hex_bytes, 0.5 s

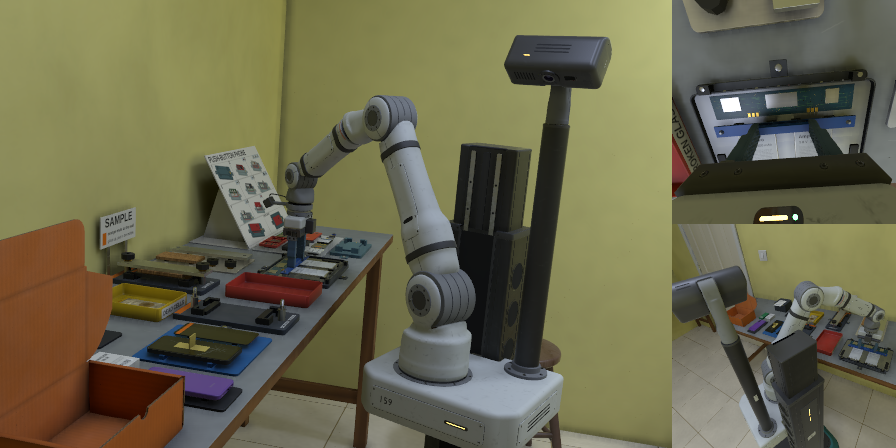R -74 468 1860, -1 100 0, 24 0 97, 69. Base. Camera 502, 1 19 98, 100 -7 0

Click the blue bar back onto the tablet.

8008007A780280A7FF17D800800800
